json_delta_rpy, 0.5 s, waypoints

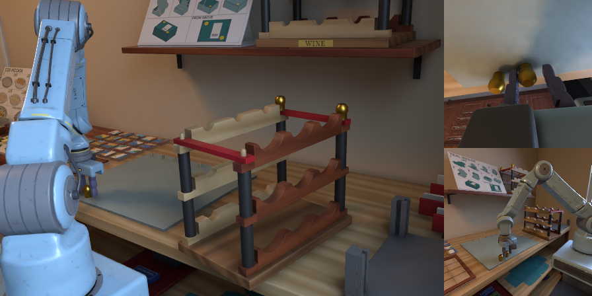R 389 379 30, 0 0 -100, 1 -100 0, 37. Camera -258 -655 492, 74 60 -30, 61 -79 -6

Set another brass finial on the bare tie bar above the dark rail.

{"arm": {"position": {"x": 0.3, "y": -0.3, "z": 0.2}, "rotation": {"roll": 0.4, "pitch": -0.5, "yaw": 0.0}, "grip": 0.00}}
